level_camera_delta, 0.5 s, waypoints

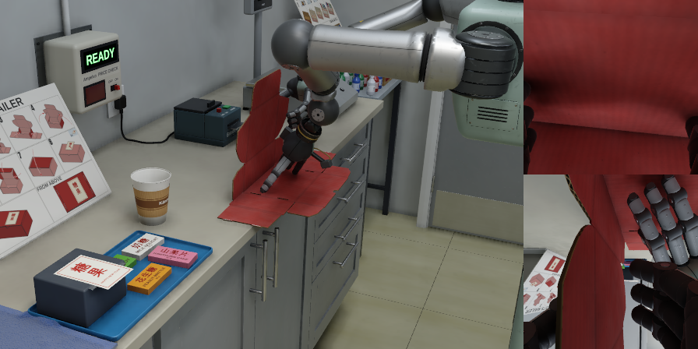R 71 550 1782, -50 52 -69, 85 12 -52, 34, tips 0 -27 146, 23 25 147, 0 25 147, -23 25 147. L 57 674 1663, -44 85 28, -44 7 -89, 126, tips 0 76 145, 23 -75 147, 0 -74 147, -23 -74 147. Base. Camera 1598, 1 37 93, 100 -2 0

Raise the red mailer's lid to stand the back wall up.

R439512551470537461499t500500499i500500500m500500500r500500500 L501507498498500501500t500498500i500508502m500500500 B500500500
